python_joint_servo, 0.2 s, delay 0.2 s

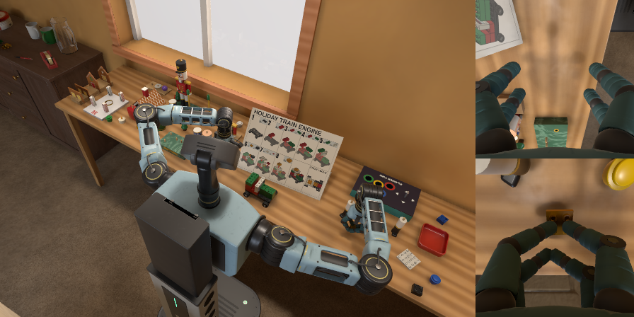R joints 76 79 -76 102 -93 90 -69, 440 -411 53, 0 0 -100, 2 -100 0, 5, tips 19 -5 130, 19 16 131, -19 0 126, -19 -10 128. L joints 110 55 -102 117 -79 89 -121, 420 198 122, 0 1 -100, -100 1 0, 78, tips 18 47 131, 19 -47 131, -19 -47 131, -19 46 131. Torso joints 562. Base. Camera -400 -377 1163, 59 36 -73, 55 -84 3
right.servo_j([1.319, 1.386, -1.335, 1.785, -1.619, 1.570, -1.198])
right.gripper.move(0.005)
right.move_thumb(0.019, -0.005, 0.130)
right.move_index(0.019, 0.016, 0.131)
right.move_middle(-0.019, 0.000, 0.126)
right.move_ring(-0.019, -0.010, 0.128)
left.servo_j([1.914, 0.968, -1.787, 2.034, -1.376, 1.549, -2.111])
left.gripper.move(0.078)
left.move_thumb(0.018, 0.047, 0.131)
left.move_index(0.019, -0.047, 0.131)
left.move_middle(-0.019, -0.047, 0.131)
left.move_ring(-0.019, 0.046, 0.131)
torso.move(0.562)
base.move(0.000, 0.000, 0.000)

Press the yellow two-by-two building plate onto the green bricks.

right.servo_j([1.421, 1.207, -1.369, 2.018, -1.601, 1.655, -1.308])
right.gripper.move(0.000)
right.move_thumb(0.019, 0.023, 0.110)
right.move_index(0.019, -0.028, 0.098)
right.move_middle(-0.019, -0.031, 0.099)
right.move_ring(-0.019, 0.025, 0.102)
